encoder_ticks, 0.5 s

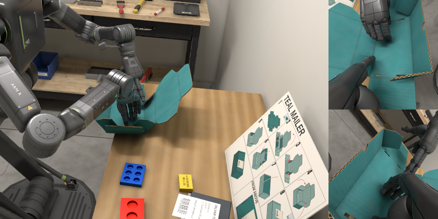R joints 51 34 -66 105 67 -67 -36, 409 -54 872, 20 -11 -97, -5 99 -12, 48, tips 15 16 124, 21 78 125, 4 79 125, -12 79 122, -28 81 110. L joints 31 39 -38 117 53 -87 -2, 378 149 889, -14 16 -98, -60 77 21, 96, tips 17 31 114, 27 -144 96, 6 -158 97, -10 -38 58, -19 -32 61. Torso joints 341. Base. Camera 536 -1087 1637, 0 83 -56, 100 5 8
2629,2437,1299,3246,2807,1291,1637,48,15,16,124,21,78,125,4,79,125,-12,79,122,-28,81,110,2398,2486,1617,3379,2657,1064,2030,96,17,31,114,27,-144,96,6,-158,97,-10,-38,58,-19,-32,61,341,0,0,2048

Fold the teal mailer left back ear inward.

2624,2428,1284,3234,2785,1289,1643,61,15,15,124,23,104,123,4,79,126,-12,79,122,-28,81,110,2390,2602,1675,3345,2843,1066,1815,96,17,31,114,27,-144,97,1,-161,90,-10,-37,59,-20,-37,55,341,0,0,2048
